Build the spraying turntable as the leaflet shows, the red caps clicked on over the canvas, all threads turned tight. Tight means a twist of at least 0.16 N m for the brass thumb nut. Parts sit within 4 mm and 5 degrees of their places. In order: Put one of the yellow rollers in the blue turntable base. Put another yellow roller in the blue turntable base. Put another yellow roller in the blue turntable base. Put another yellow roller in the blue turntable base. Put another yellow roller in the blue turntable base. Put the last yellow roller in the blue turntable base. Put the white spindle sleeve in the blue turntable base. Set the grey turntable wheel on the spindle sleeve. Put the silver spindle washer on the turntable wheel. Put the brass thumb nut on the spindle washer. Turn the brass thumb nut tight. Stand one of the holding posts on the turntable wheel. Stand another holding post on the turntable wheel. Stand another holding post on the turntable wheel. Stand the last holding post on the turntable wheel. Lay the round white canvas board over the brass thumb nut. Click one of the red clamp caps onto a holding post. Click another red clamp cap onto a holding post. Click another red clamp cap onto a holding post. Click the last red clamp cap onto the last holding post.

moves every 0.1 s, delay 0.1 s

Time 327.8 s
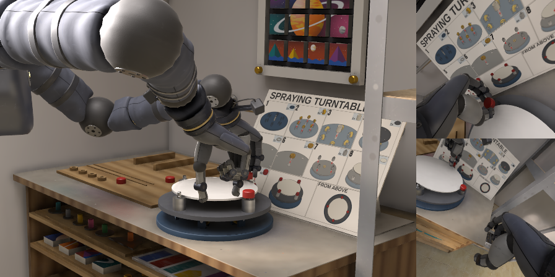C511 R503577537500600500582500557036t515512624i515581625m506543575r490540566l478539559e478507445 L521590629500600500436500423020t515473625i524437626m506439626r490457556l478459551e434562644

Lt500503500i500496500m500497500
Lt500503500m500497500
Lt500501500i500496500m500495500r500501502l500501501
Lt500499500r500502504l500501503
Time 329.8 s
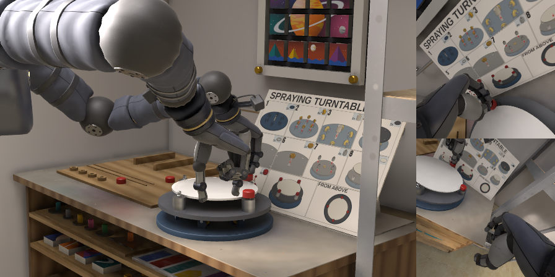C511 R503577537500600500582500557036t515512624i515581625m506543575r490540566l478539559e478507445 L521589629501600500436501423000t516457622i523447624m506446623r490460563l479461556e434561644

Ll501499498
Lt500499500r500500497l501499498
Lt499500500i500501500l500500498
L498510500t500502501i500500501m500500501r500499497l500500498
L498502500m500499501l500499499
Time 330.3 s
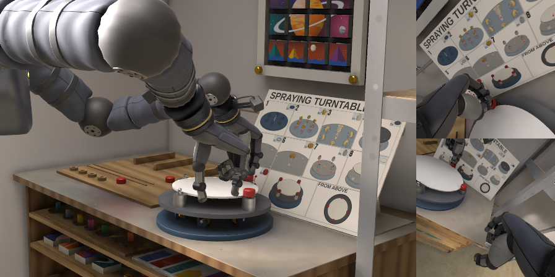C511 R503577537500600500582500557036t515512624i515581625m506543575r490540566l478539559e478507445 L521589629502600500436501423000t516456622i523446624m506446623r490460559l479460553e434562644

L498494501t500503501i500499501r499499499
L496491505t500507501i501493501m500494501r500500502l500500501
L492490511500499500500t499516502i501485501m500486502r500501504l501502503
L483493521500496500500t499521501i501481500m500481501r500501507l501502506e488499516
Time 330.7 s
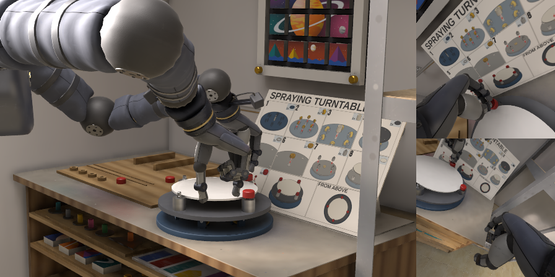C511 R503578537500600500582500557036t515512624i515581625m506543575r490540566l478539559e478507445 L521587629500600500436500423000t516459623i523446625m506445624r490459558l479459552e434561644

L476496531500492500500t500517501i500485500m500485500l500501503e482501521
L472498537500488500500r500500504l500500502e479503521
L470500540500485501500t500504500l500500502
L470500540500483500500
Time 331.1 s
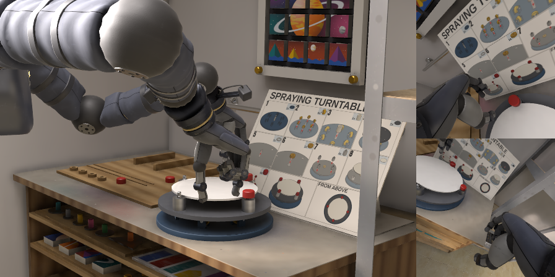C511 R503577537500600500582500557036t515512624i515581625m506543575r490540566l478539559e478507445 L511585642500600500445500416040t515480624i524426625m506425625r490460565l479461557e426562652

L470501540500483500500
L470500540500483501500l500500501
L471500539500483501500
L471501539500482500500e480498515
